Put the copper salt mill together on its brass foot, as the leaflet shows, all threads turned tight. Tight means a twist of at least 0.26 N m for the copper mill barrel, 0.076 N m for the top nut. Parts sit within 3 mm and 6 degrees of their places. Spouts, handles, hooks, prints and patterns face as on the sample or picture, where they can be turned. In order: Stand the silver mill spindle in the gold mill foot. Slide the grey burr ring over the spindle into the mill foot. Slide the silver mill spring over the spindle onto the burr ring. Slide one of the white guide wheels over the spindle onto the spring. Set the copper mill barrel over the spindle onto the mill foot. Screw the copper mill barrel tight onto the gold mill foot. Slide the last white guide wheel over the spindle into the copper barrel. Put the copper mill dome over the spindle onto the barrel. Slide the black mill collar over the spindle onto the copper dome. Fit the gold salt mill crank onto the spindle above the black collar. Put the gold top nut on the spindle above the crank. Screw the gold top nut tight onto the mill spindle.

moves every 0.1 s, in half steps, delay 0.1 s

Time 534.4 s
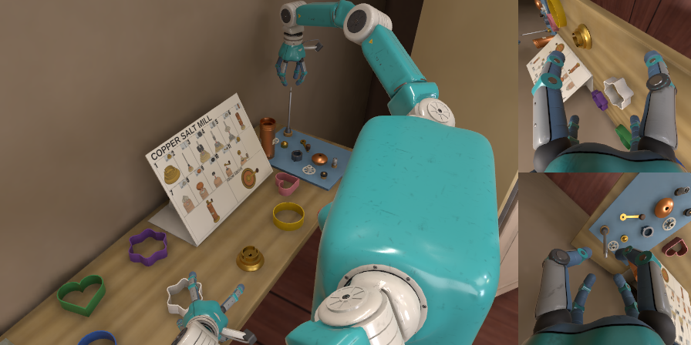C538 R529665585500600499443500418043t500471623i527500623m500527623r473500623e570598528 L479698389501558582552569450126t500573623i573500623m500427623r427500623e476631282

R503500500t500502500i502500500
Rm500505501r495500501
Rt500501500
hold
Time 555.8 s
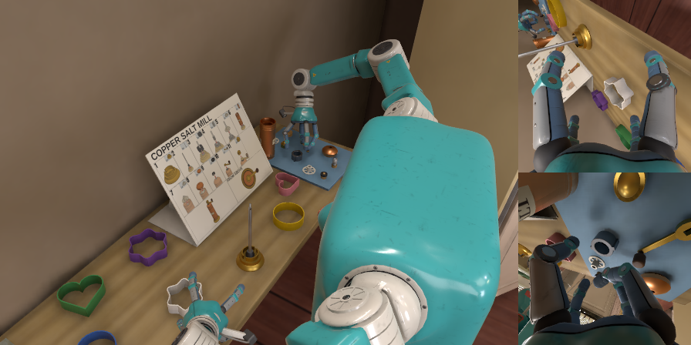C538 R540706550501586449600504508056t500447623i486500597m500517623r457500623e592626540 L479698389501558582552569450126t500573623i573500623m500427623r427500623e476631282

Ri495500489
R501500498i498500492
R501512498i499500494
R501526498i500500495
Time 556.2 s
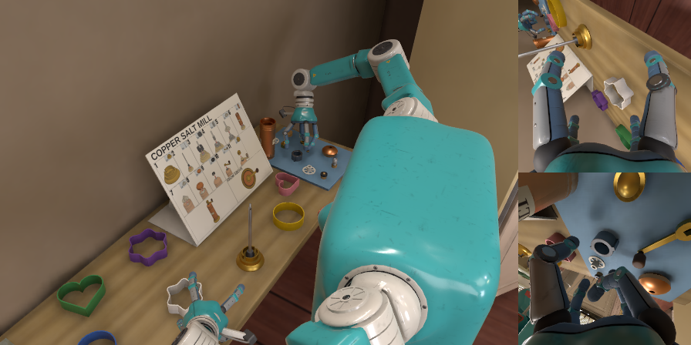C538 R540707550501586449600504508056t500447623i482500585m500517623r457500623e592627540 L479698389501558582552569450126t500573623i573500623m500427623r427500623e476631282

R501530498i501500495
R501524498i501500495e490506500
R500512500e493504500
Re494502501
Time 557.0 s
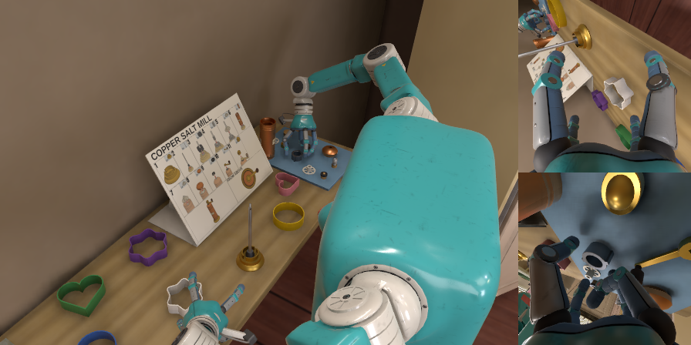C538 R540713550501586448600503508055t500448623i483500579m500517623r457500623e589629540 L479698389501558582552569450126t500573623i573500623m500427623r427500623e476631282

Rm500492499
Rm500491497
hold
Rm500495498
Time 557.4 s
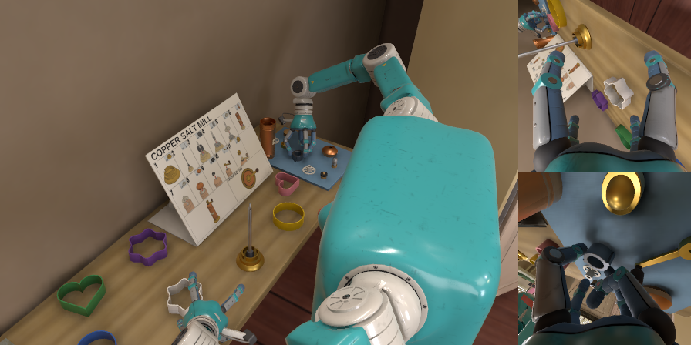C538 R540713550501586448600503508034t500459623i483500579m500507622r457500623e589629540 L479698389501558582552569450126t500573623i573500623m500427623r427500623e476631282

Rm500493497
Rt500503500m500491496
Rt500504500m500489495
Rt500506500m500489494
Rt500509499m500489494
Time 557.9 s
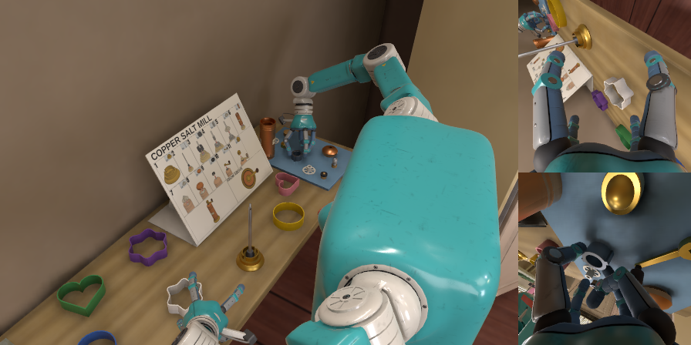C538 R540713550501586448600503508032t500458623i483500579m500504622r457500623e589629540 L479698389501558582552569450126t500573623i573500623m500427623r427500623e476631282

Rt500511498m500490493
R501496498
R501482498
R502464497
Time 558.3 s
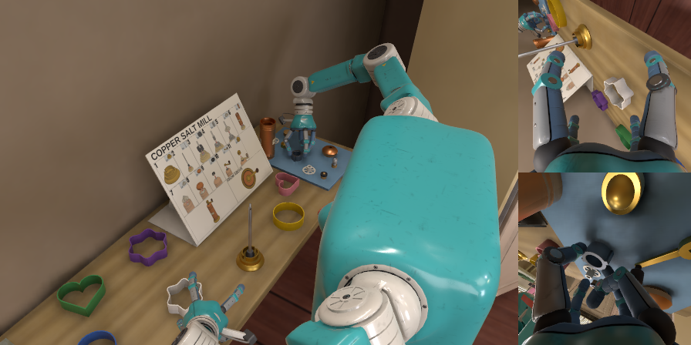C538 R540712549501586448600503508031t500459623i483500579m500504622r457500623e590629540 L479698389501558582552569450126t500573623i573500623m500427623r427500623e476631282

R501436481500502500500
R504414461500504500500
R504406434500506500500
R501408411500508500500
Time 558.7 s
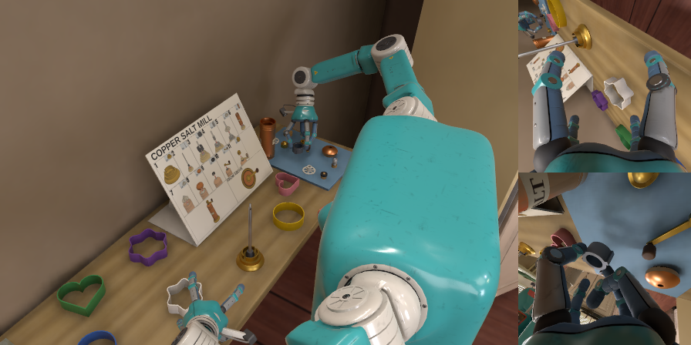C538 R540698544500586449600503505031t500459623i483500579m500504622r457500623e598617539 L479698389501558582552569450126t500573623i573500623m500427623r427500623e476631282

R494418396500508500500
R490426388497508500500
R487436383497510500500
R482440383498510499500
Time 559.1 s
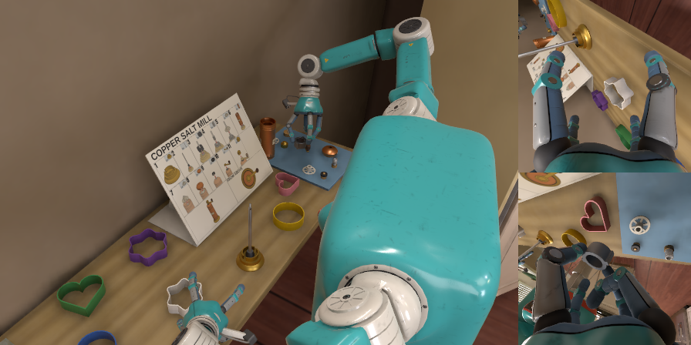C538 R538681521496586449600504499031t500459623i483500579m500504622r457500623e606607535 L479698389501558582552569450126t500573623i573500623m500427623r427500623e476631282

R478446382498510499500
R472450380499512502500
R467454379499512502500
R463458381498510499500
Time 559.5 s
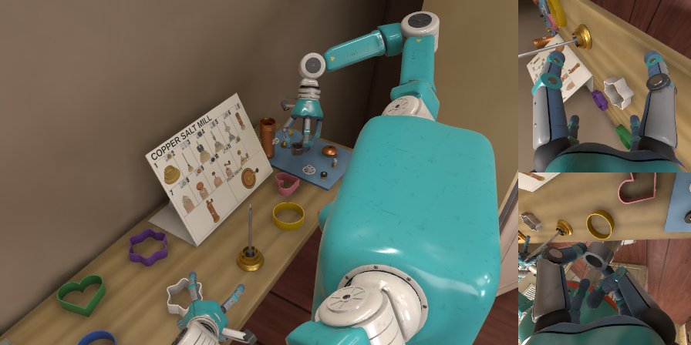C538 R532670495492586450599504491031t500459623i483500579m500504622r457500623e604606535 L479698389501558582552569450126t500573623i573500623m500427623r427500623e476631282

R458462382498510499500
R452464383500512500500e400524518
R448468382500512500500e376522510
R444472384498510499500e358520497
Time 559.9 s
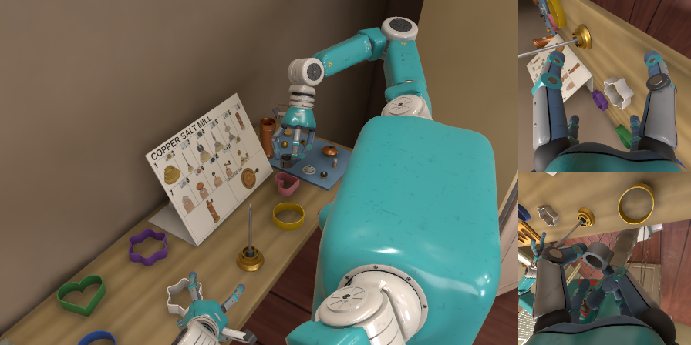C538 R522663470488586451599504484031t500459623i483500579m500504622r457500623e583612539 L479698389501558581552569450126t500573623i573500623m500427623r427500623e476631282

R439478388497510500500e353518481
R435484393499508502500e354506462
R442494410500506500500
R453506433500506500500
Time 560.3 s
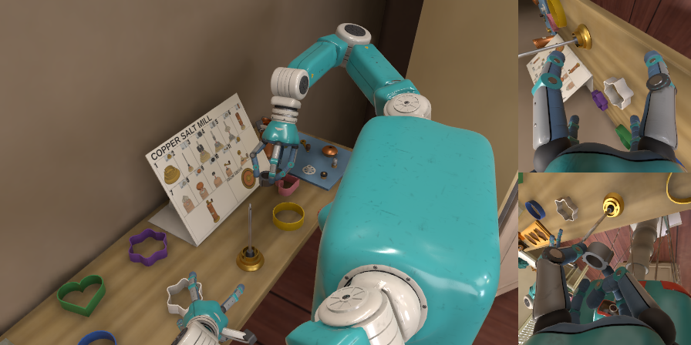C538 R508659446486586451598504478031t500459623i483500579m500504622r457500623e552614532 L479698389501558581552569450126t500573623i573500623m500427623r427500623e476631282

R474518464
R492522487
R501516498
R500506500
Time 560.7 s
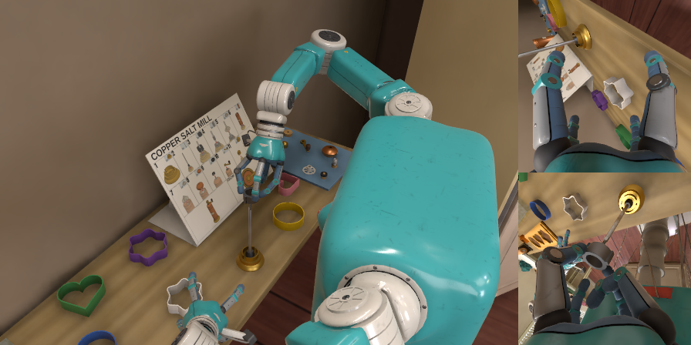C538 R503663439485586451597504476031t500459623i483500579m500504622r457500623e545616529 L479698389501558581552569450126t500573623i573500623m500427623r427500623e476631282

R500500500
hold
hold
R500516500499498502500
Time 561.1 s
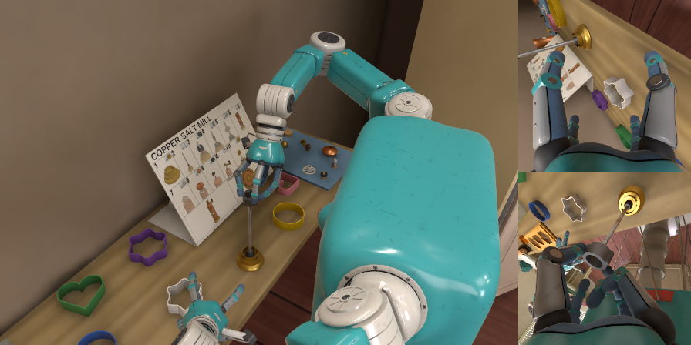C538 R503664439484586451597504476031t500459623i483500579m500504622r457500623e545617529 L479698389501558582552569450126t500573623i573500623m500427623r427500623e476631282

R498538499
R497564500500500503500
R500582500
R503592500
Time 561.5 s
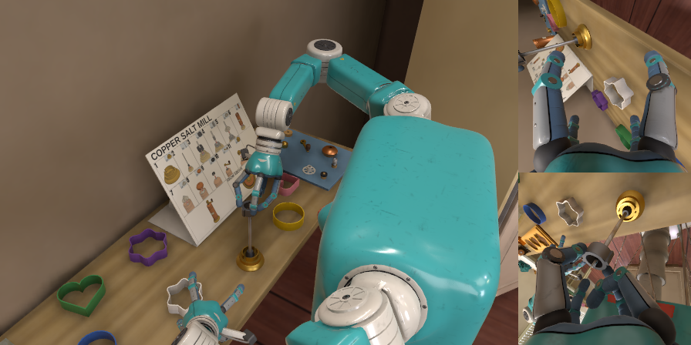C538 R502677439484585451597505477031t500459623i483500579m500504622r457500623e545625529 L479698389501558582552569450126t500573623i573500623m500427623r427500623e476631282

R500594500500500500500
R500594500e498554496
R503588500
R502566501
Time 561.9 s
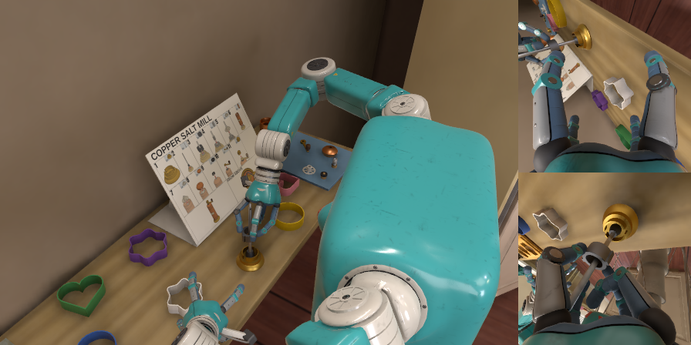C538 R502696439484585450597505477031t500459623i483500579m500504622r457500623e544635528 L479698389501558581552569450126t500573623i573500623m500427623r427500623e476631282

R502540501
R502522501
R501512498
R501504498
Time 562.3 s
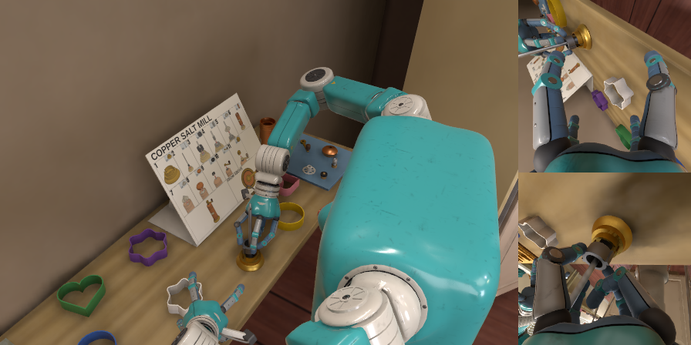C538 R503705439484585451597505477031t500459623i483500579m500504622r457500623e545642527 L479698389501558582552569450126t500573623i573500623m500427623r427500623e476631282

hold
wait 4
R500498500
hold
hold
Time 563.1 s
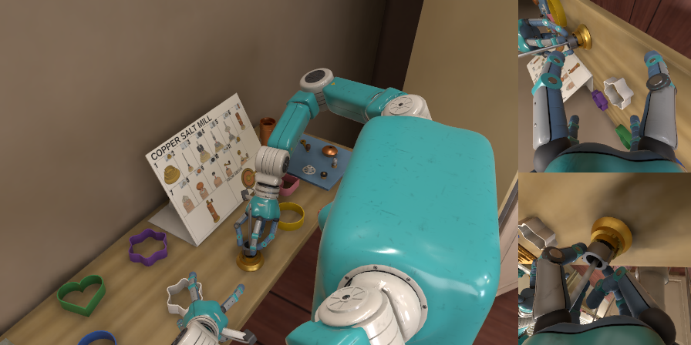C538 R502705439484585451597505477031t500459623i483500579m500504622r457500623e544642527 L479698389501558582552569450126t500573623i573500623m500427623r427500623e476631282

hold
R504498498
R504498498500502500500
R504498498500504500500
R503500500
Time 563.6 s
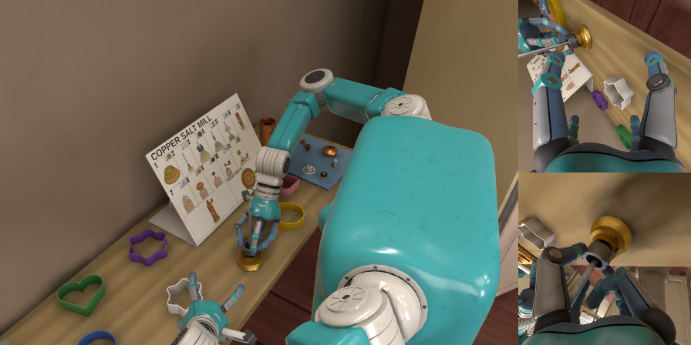C538 R503706439483585451597505476031t500459623i483500579m500504622r457500623e545643527 L479698389501558582552569450126t500573623i573500623m500427623r427500623e476631282

hold
R502502501
hold
R500502500
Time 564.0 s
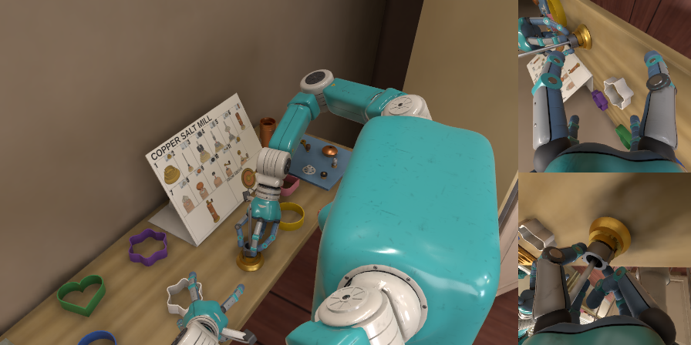C538 R503706439483585451597505475031t500459623i483500579m500504622r457500623e545643527 L479698389501558582552569450126t500573623i573500623m500427623r427500623e476631282

hold
hold
R501500498t500501500m500499499
R502500497t500502500m500499498
R501500496t500503499m500498497
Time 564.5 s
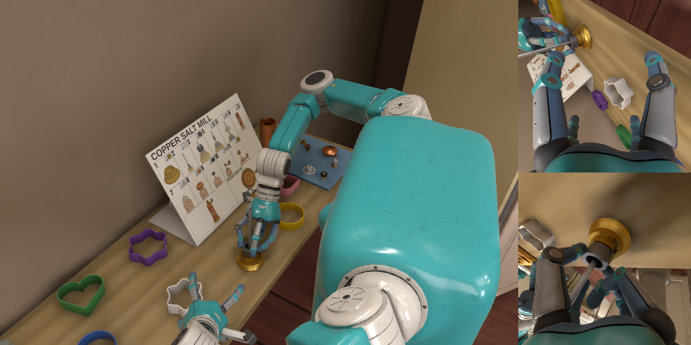C538 R503707438483585451597505475033t500459623i483500579m500505622r457500623e545644527 L479698389501558582552569450126t500573623i573500623m500427623r427500623e476631282

Rt500505499m500496497
R500498497t500506499m500494497
R502498497t500507499m500492497
R501500498
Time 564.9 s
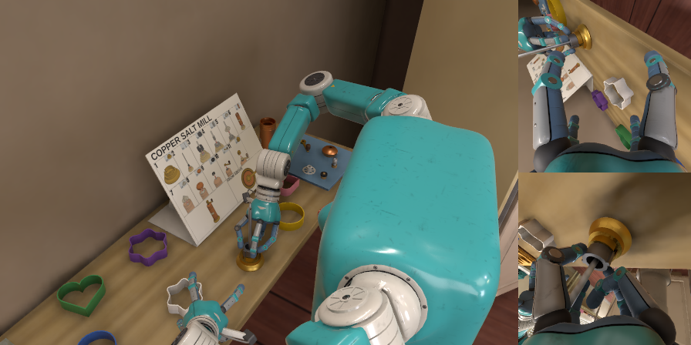C538 R503707438483585451597505475032t500460623i483500579m500506621r457500623e544644527 L479698389501558582552569450126t500573623i573500623m500427623r427500623e476631282

R503502500
Rt500501500m500497499
R501500498m500496498
Rt500503500m500495497
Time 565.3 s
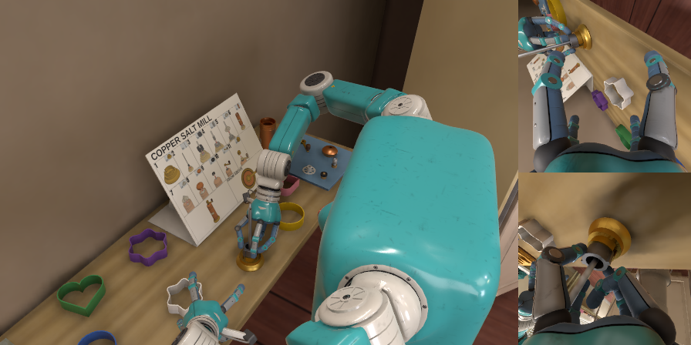C538 R503707438483585451597505475033t500459623i483500579m500505622r457500623e545644527 L479698389501558582552569450126t500573623i573500623m500427623r427500623e476631282

Rt500505500m500493496
R500498500t500506500m500492496
R500494500t500508500m500492496
R502490501
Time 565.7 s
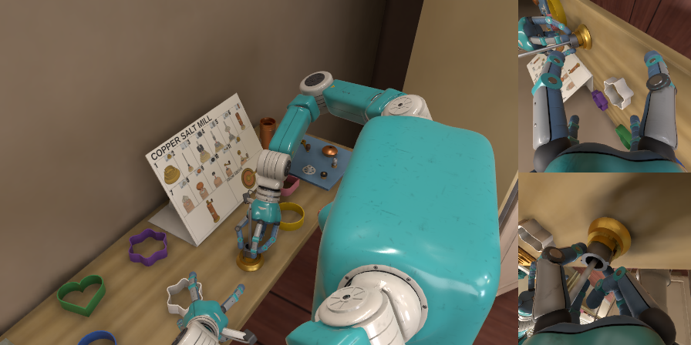C538 R503707438483585451597505475032t500459623i483500579m500505621r457500623e545644527 L479698389501558582552569450126t500573623i573500623m500427623r427500623e476631282

R502488501
R500488500
R500492500
hold
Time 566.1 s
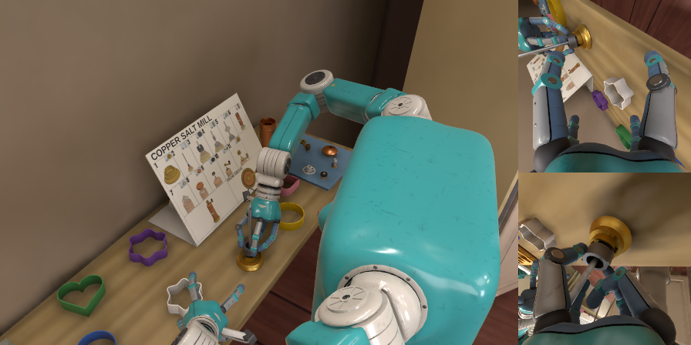C538 R503706438483585451597505475032t500460624i483500579m500505622r457500623e545643527 L479698389501558582552569450126t500573623i573500623m500427623r427500623e476631282

R502496501
hold
hold
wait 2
R501498498502498497500
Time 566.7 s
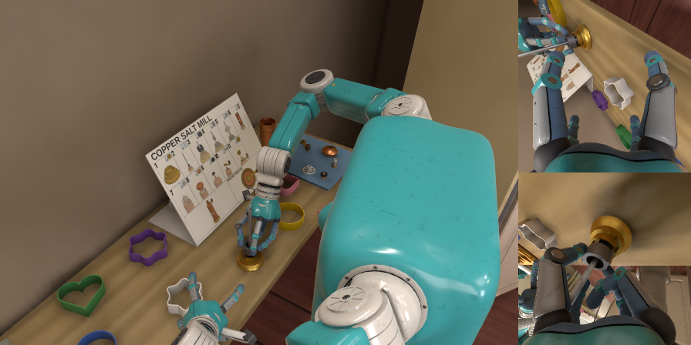C538 R503705438483585451597505475032t500460624i483500579m500505622r457500623e545643527 L479698389501558582552569450126t500573623i573500623m500427623r427500623e476631282

R501496498506496492500
R500496500506496492500
R500498500506496495500
R503500500
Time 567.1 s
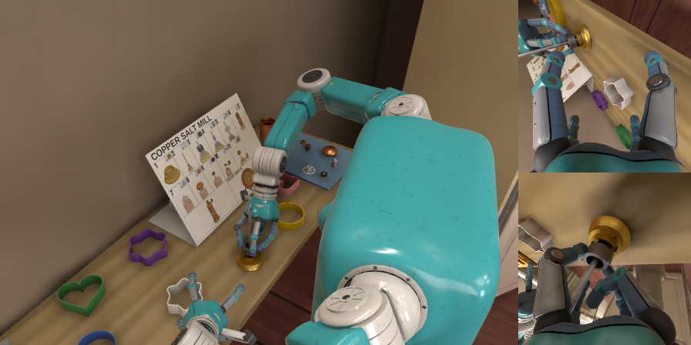C538 R503706439489588454597501478032t500460624i483500579m500505622r457500623e542642526 L479698389501558582552569450126t500573623i573500623m500427623r427500623e476631282

R501500498
R500502500
R502502501
R503500500
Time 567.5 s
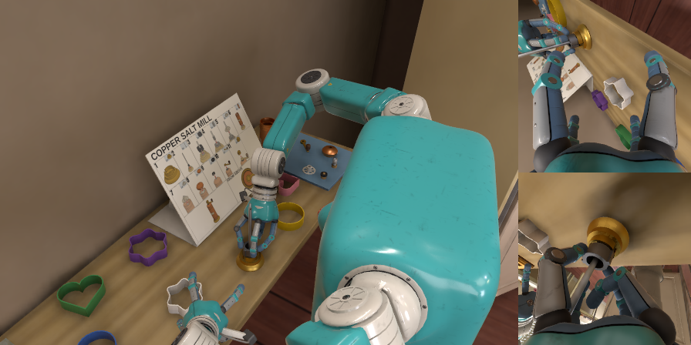C538 R503706439489588455598501478032t500460624i483500579m500505622r457500623e541642525 L479698389501558582552569450126t500573623i573500623m500427623r427500623e476631282

hold
R500498497
R498498496
R501498496
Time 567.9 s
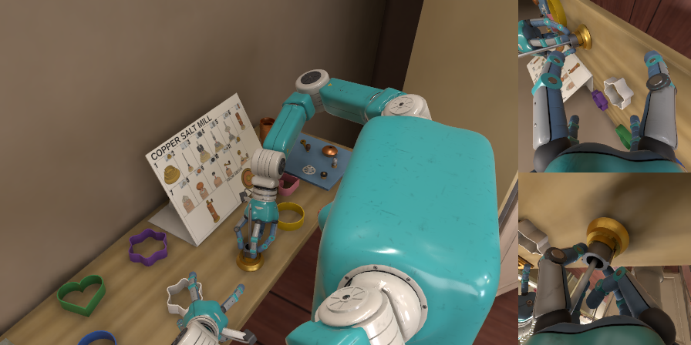C538 R503707438489588455598501478032t500460624i483500579m500505622r457500623e541642525 L479698389501558582552569450126t500573623i573500623m500427623r427500623e476631282

hold
R502498497
R500498497
R500500500
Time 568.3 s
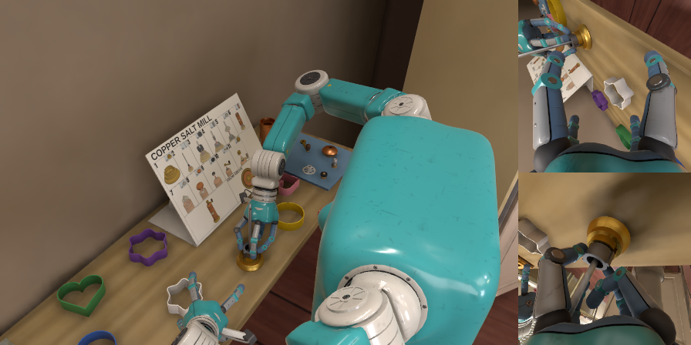C538 R503707438489588455598501478032t500460624i483500579m500505622r457500623e541643525 L479698389501558582552569450126t500573623i573500623m500427623r427500623e476631282

R502500501
hold
hold
R502492501
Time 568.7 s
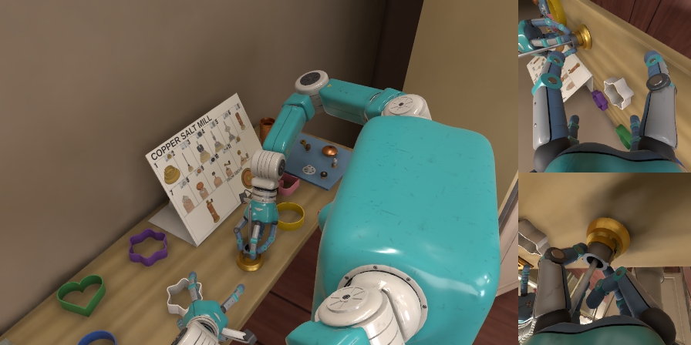C538 R503707438489588455598501478032t500460624i483500579m500505622r457500623e541643525 L479698389501558582552569450126t500573623i573500623m500427623r427500623e476631282

R503488502
R502488501
R502488501
Re497488500
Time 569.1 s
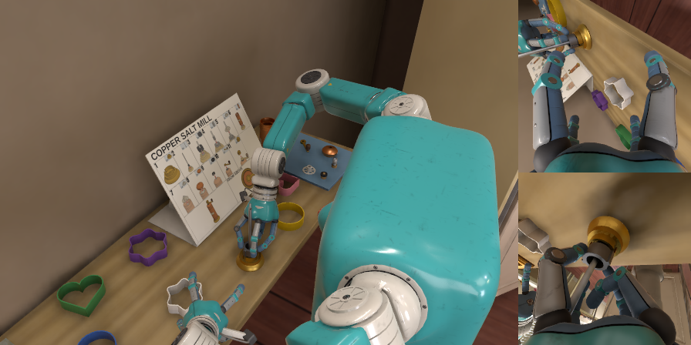C538 R503705438489588455598501478032t500460624i483500579m500505622r457500623e541642525 L479698389501558582552569450126t500573623i573500623m500427623r427500623e476631282

R500494500
hold
hold
hold
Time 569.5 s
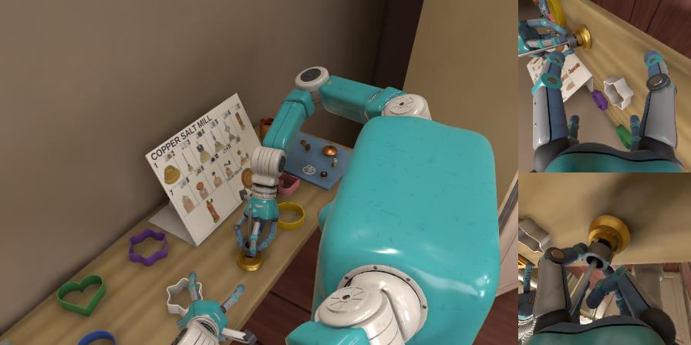C538 R503705438489588455598501478032t500460624i483500579m500505622r457500623e541640525 L479698389501558582552569450126t500573623i573500623m500427623r427500623e476631282

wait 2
R503498500
R503500500
R502500501
R502500501
R502500501
R502502501
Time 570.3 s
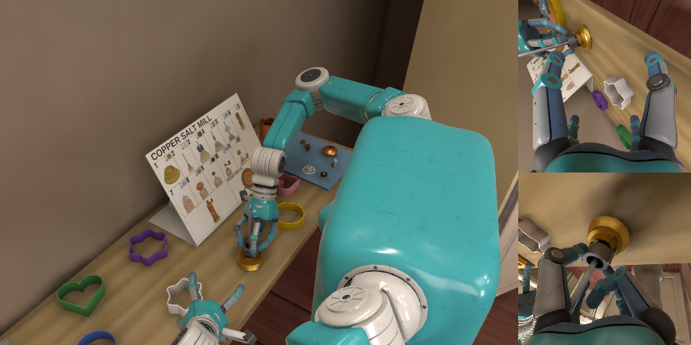C538 R503706439489588455598501478032t500460624i483500579m500505622r457500623e541641525 L479698389501558582552569450126t500573623i573500623m500427623r427500623e476631282

hold
R501500498
R501500498
R501500498
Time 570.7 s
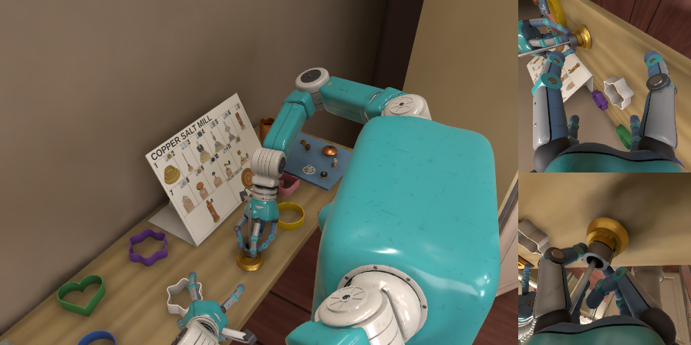C538 R503707439489588455598501478032t500460624i483500579m500505622r457500623e541641525 L479698389501558582552569450126t500573623i573500623m500427623r427500623e476631282

R501498498
R502498497
hold
R500498497
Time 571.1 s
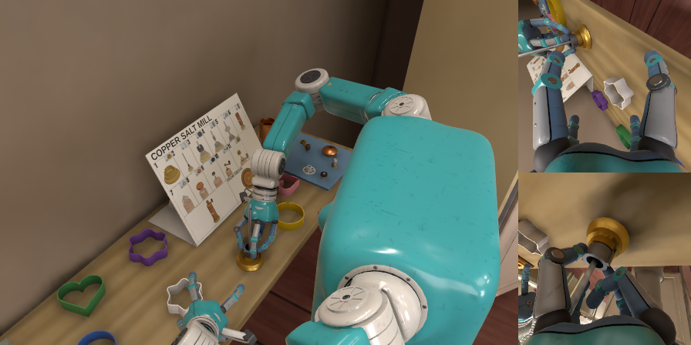C538 R503707438489588455598501478032t500460624i483500579m500505622r457500623e541642525 L479698389501558582552569450126t500573623i573500623m500427623r427500623e476631282

R500498497
R502498497
R503498500
R502500501
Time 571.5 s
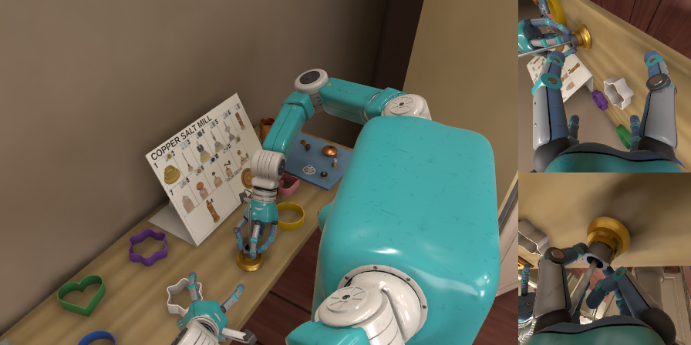C538 R503707438489588455598501478032t500460624i483500579m500505622r457500623e541642525 L479698389501558582552569450126t500573623i573500623m500427623r427500623e476631282

hold
hold
hold
R502500501
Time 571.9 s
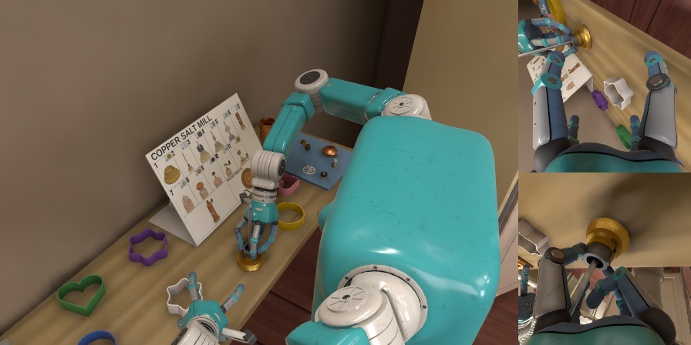C538 R503707438489588455598501478032t500460624i483500579m500505622r457500623e541642525 L479698389501558582552569450126t500573623i573500623m500427623r427500623e476631282

R502502501
R502502501
R500502500
hold
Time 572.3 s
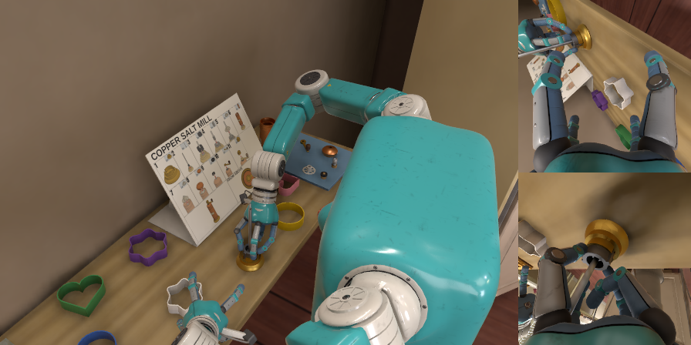C538 R503708438489588455598501478032t500460624i483500579m500505622r457500623e541643525 L479698389501558582552569450126t500573623i573500623m500427623r427500623e476631282

hold
hold
R503498500t500483499m500507500
Rt500475497
Rt500474496
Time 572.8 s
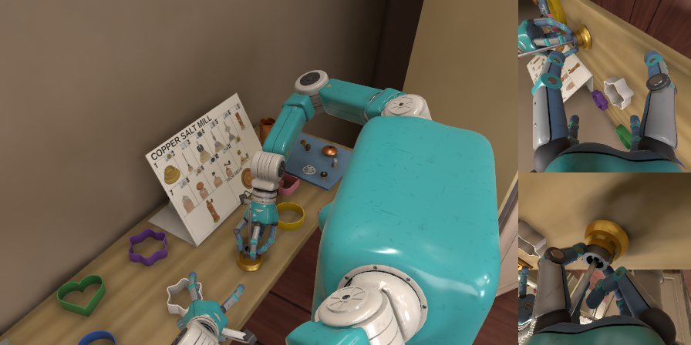C538 R503709438489588455598501478041t500452624i483500579m500507621r457500623e541643525 L479698389501558582552569450126t500573623i573500623m500427623r427500623e476631282

Rt500495499m500507500
Rt500509501m500507501
Rt500513502m500505501
Rt500509501
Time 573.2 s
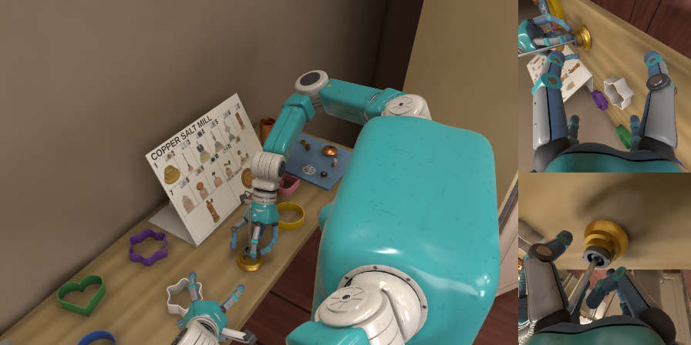C538 R503709438489588455598501478058t500443623i483500579m500515622r457500623e541643525 L479698389501558582552569450126t500573623i573500623m500427623r427500623e476631282

Rt500505500
hold
hold
hold
R501476498
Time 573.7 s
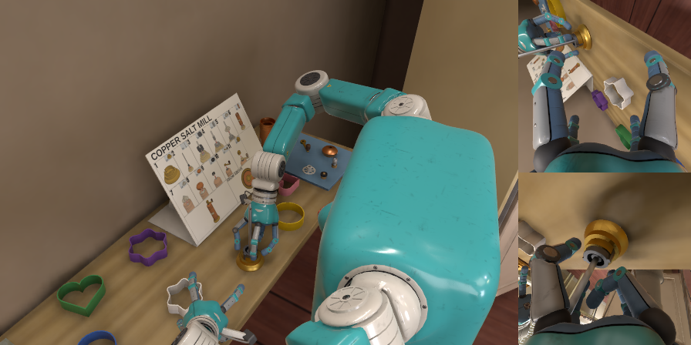C538 R503709438489588455598501478053t500450623i483500579m500517623r457500623e541643525 L479698389501558582552569450126t500573623i573500623m500427623r427500623e476631282

R501448498
R501416498
R502390501
R503376500e499420504
